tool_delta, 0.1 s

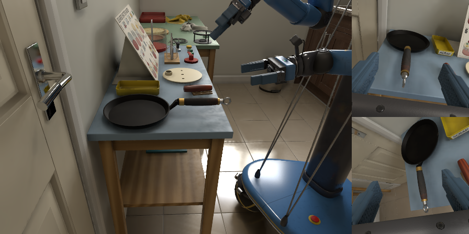R 140 166 847, -69 57 -44, -4 58 82, 94. L 236 278 730, -98 18 -5, -5 0 100, 94. Base. Camera 418, 1 52 86, 100 -1 0

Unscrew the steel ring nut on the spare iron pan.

R490510510 L484500503 B500500500
